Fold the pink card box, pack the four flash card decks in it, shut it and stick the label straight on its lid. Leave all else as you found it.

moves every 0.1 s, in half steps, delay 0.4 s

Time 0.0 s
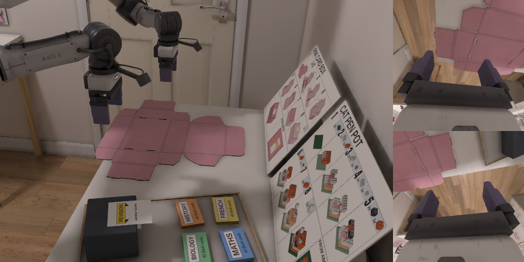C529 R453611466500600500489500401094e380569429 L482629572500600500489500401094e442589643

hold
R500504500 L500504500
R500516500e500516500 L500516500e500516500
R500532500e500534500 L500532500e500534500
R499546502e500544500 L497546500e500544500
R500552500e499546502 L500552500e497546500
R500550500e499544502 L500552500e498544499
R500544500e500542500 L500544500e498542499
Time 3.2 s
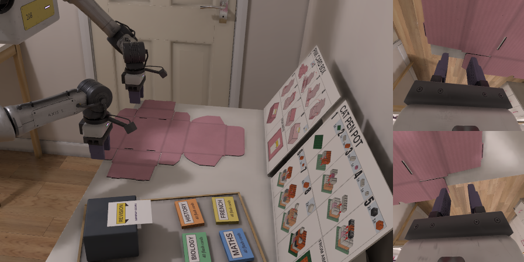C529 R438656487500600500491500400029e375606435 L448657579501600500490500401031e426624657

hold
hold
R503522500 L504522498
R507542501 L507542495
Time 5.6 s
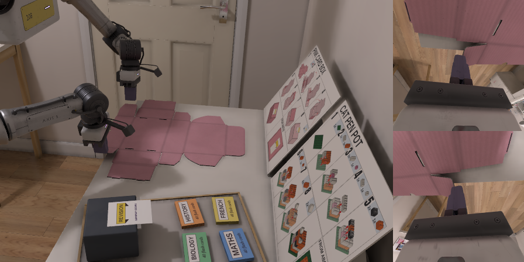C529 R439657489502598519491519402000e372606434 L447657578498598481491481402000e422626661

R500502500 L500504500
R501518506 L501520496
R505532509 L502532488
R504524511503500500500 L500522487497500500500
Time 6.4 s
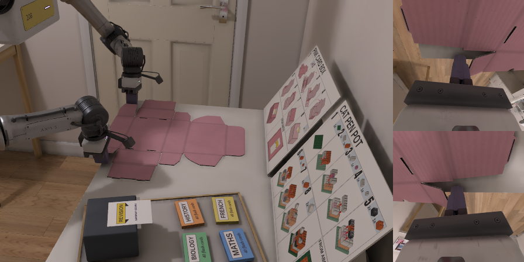C529 R439664489502598522491522403000e370608435 L447664578498598479491479403000e418627663

R501472524537500496500 L496472473463500504500
R503470531529500495500 L495470468470500502500
R504470537518500497500 L496470463480500502500
R504478542 L498478458
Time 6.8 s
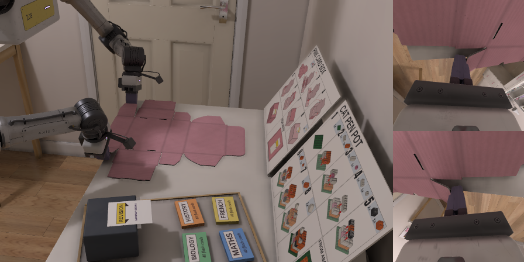C529 R440661492503593538491538408000e369607434 L447661575497593463492462408000e416627666

R506490546499500502500 L498492455503500500500
R505500548494500501500 L495502452507500498500
R505508548493500499500 L495506455507500498500
R503518544494500501500 L496516458506500499500
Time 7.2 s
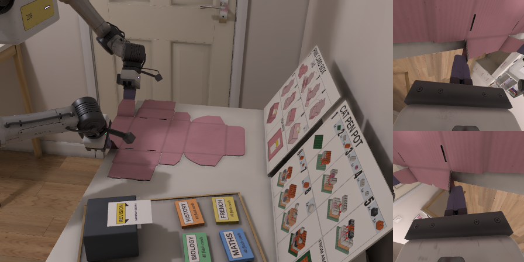C529 R440655499505584554492554416000e367607434 L446655568495584446492445417000e413628666

R504524539497500500500 L496526461
R502534532 L496534466502500501500
R501536524 L496536476
R499524514 L497524487
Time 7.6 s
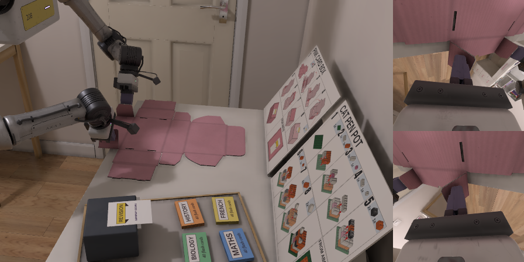C529 R441656510505586551492551414000e372614440 L445656557496586450492449414000e417631654

R499510507
L498506496
R499506504
hold
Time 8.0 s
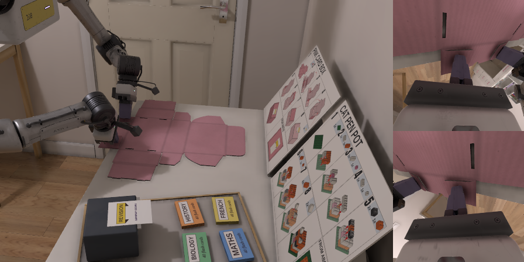C529 R442662515505587550492550414000e373618445 L445662551495587450492450414000e416633649

hold
L499504494
R500504503
R502504501500502500500 L502504494498502499500
L503504493
R503504500 L505504491
R504504498502502501500 L506504489499502502500
R504506498 L507504488
